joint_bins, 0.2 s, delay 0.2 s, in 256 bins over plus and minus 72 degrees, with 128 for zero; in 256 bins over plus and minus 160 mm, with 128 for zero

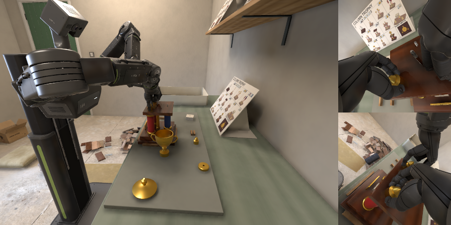R joints 110 40 -104 109 126 -53 -38, 433 -40 192, 0 -1 -100, -11 99 -1, 19, tips 13 24 104, 20 56 105, 6 57 105, -8 34 53, -18 33 48. L joints 141 17 -128 127 87 -67 123, 435 71 193, -1 0 -100, -92 -39 1, 20, tips 13 -23 104, 19 -55 104, 5 -57 104, -8 -34 53, -18 -33 48. Torso joints 672. Base. Camera 567 -709 440, -6 93 -37, 100 6 0

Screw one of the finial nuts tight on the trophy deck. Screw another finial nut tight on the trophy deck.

142 120 117 138 93 126 201 13 128 130 127 128 126 128 128 127 128 128 128 127 128 128 127 121 143 131 124 137 146 73 14 128 125 127 127 130 128 128 129 127 128 128 127 128 128 127 128 128 128 128
